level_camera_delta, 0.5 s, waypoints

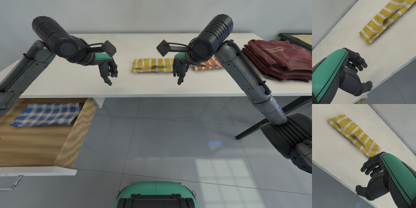R 92 278 358, 0 100 4, -13 -4 99, 36, tips 14 21 124, 21 72 125, 4 72 125, -12 73 122, -27 74 109. L -187 282 358, 0 100 3, -11 3 -99, 36, tips 15 -21 124, 21 -73 125, 4 -72 126, -12 -73 121, -27 -75 109. Base. Head 0 35. Camera 1152, 0 79 62, 100 0 0

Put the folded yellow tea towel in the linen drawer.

R518523685501491500499t500500500i500500500m500500500r500500500l500499500 L576525676501508500499t500500501i500500500m500501500r500500500l500500500 B500500500
